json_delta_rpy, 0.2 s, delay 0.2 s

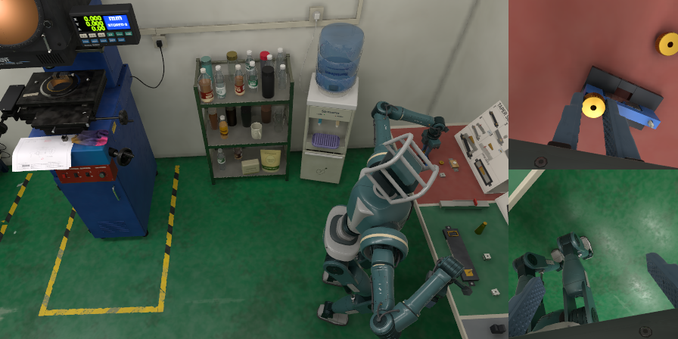R 242 -332 212, 0 1 -100, -21 -98 -1, 110. L 293 564 51, 0 0 -100, 41 -91 0, 22. Base. Camera -226 -1044 1654, -18 61 -77, 97 24 -3

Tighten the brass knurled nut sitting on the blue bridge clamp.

{"left": {"position": {"x": 0.3, "y": 0.2, "z": 0.7}, "rotation": {"roll": -0.1, "pitch": 0.4, "yaw": -23.6}, "grip": 0.13}}
